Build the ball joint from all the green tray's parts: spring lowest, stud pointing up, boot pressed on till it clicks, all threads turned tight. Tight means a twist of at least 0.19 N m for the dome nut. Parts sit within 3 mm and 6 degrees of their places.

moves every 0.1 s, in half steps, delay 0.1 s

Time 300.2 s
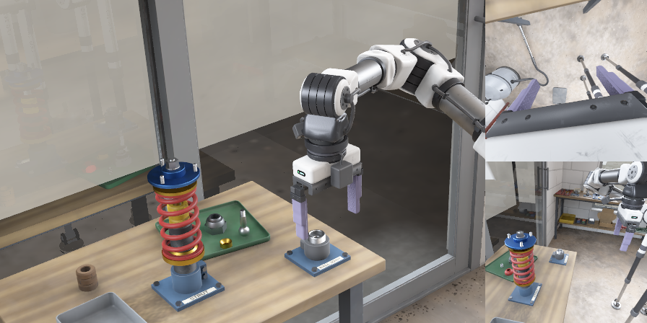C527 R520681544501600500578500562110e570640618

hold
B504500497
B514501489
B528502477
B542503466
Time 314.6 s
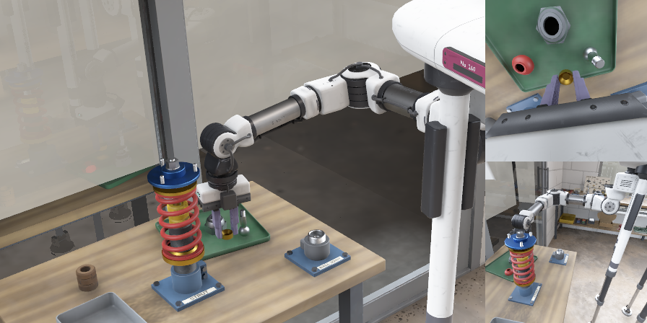C527 R471740640499600500594500534027e553671679

R578454474
R595466468
R599472465
R599476465
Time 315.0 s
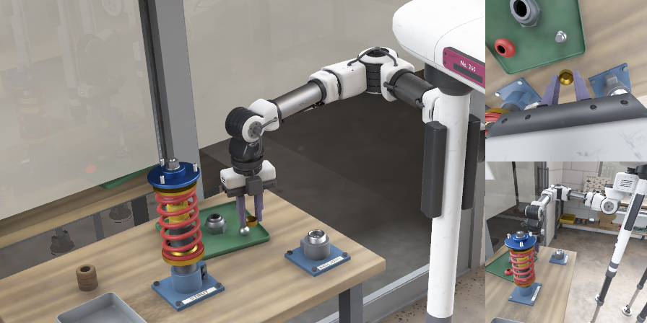C527 R490730634499600500594501535027e566664685

R599476465
R599476465
R599478465
R585488469e547500511
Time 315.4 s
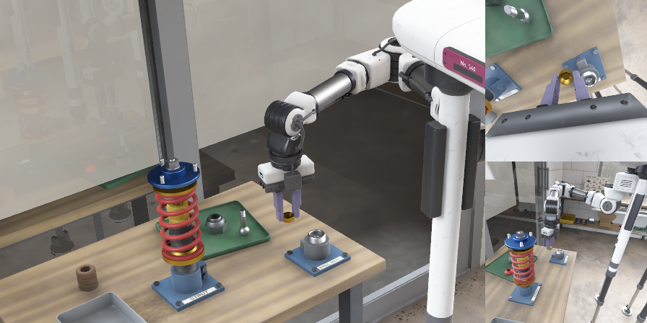C527 R510725627499600500594501534027e578660688

R570500474e537508508
R543518485e521510504
R519528494
R504520498
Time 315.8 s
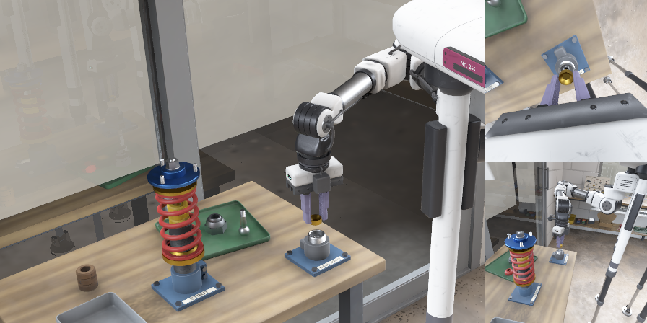C527 R520728624500600500594500534027e583662689

R500508498
hold
hold
R500512500
R498522500
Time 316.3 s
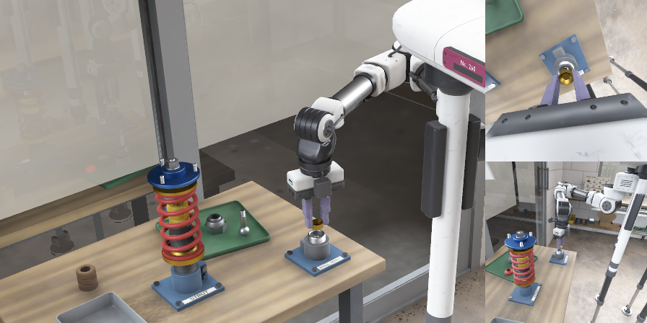C527 R520729624500600500594500534027e583662689

R498522500
R500516500
R500514500
R500510500
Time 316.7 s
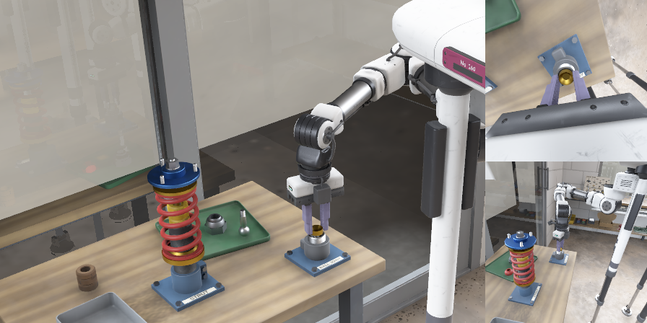C527 R520733624500600500594500534027e583665689

hold
R500502500
hold
hold
R500500500500500500510
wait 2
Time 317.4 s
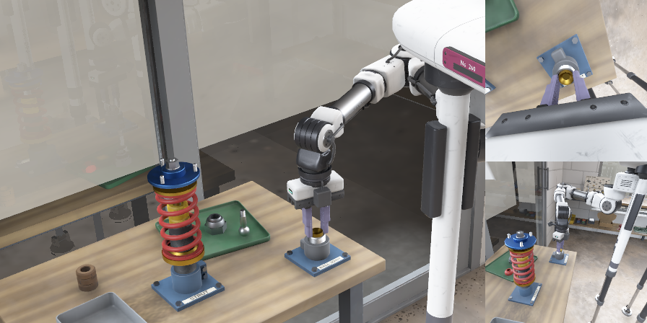C527 R520734624500600500594500534027e583665689

hold
hold
hold
R500498500
R498484500
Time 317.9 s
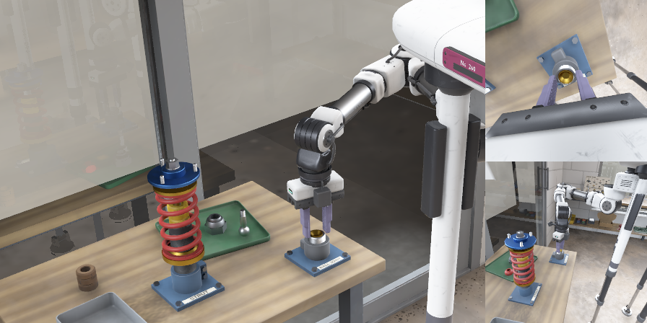C527 R520734624500600500594500534037e583665689

R494470505500500500491
R476466519
R454470535
R431476550
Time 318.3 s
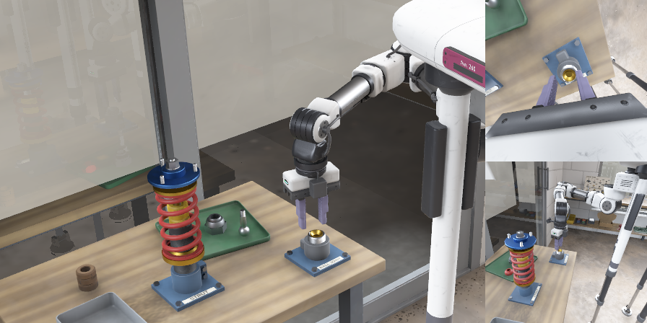C527 R515728627500600500594500534037e582662689

R420482557
R414484562
R414486564
R412486564
